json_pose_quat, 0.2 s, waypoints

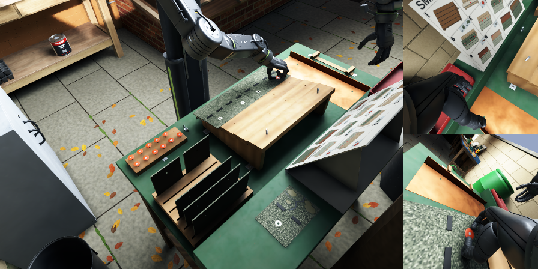R 380 117 892, 20 0 -98, 55 83 11, 8, tips 15 25 89, 15 54 90, 5 37 59, -8 34 52, -18 33 47. L 616 280 1036, -34 0 -94, -88 34 32, 60, tips 12 -3 105, 18 -75 105, 3 -76 105, -10 -76 102, -23 -76 91. Base. Camera 892 -677 1625, -53 38 -76, 65 75 -8
{"right": {"position": [0.380, 0.117, 0.892], "rotation": [0.094, 0.291, 0.952, 0.029], "gripper": 0.008, "thumb": [0.015, 0.025, 0.089], "index": [0.015, 0.054, 0.090], "middle": [0.005, 0.037, 0.059], "ring": [-0.008, 0.034, 0.052], "little": [-0.018, 0.033, 0.047]}, "left": {"position": [0.616, 0.280, 1.036], "rotation": [0.141, 0.564, -0.807, -0.100], "gripper": 0.060, "thumb": [0.012, -0.003, 0.105], "index": [0.018, -0.075, 0.105], "middle": [0.003, -0.076, 0.105], "ring": [-0.010, -0.076, 0.102], "little": [-0.023, -0.076, 0.091]}, "base": [0.000, 0.000, 0.000]}

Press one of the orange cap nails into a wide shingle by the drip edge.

{"right": {"position": [0.381, 0.117, 0.893], "rotation": [0.094, 0.292, 0.951, 0.028], "gripper": 0.011, "thumb": [0.015, 0.022, 0.090], "index": [0.015, 0.056, 0.090], "middle": [0.005, 0.037, 0.058], "ring": [-0.008, 0.034, 0.051], "little": [-0.018, 0.033, 0.048]}, "left": {"rotation": [0.141, 0.565, -0.807, -0.101], "thumb": [0.013, -0.004, 0.105], "ring": [-0.010, -0.077, 0.102], "little": [-0.023, -0.078, 0.091]}, "base": [0.000, 0.001, 0.000]}
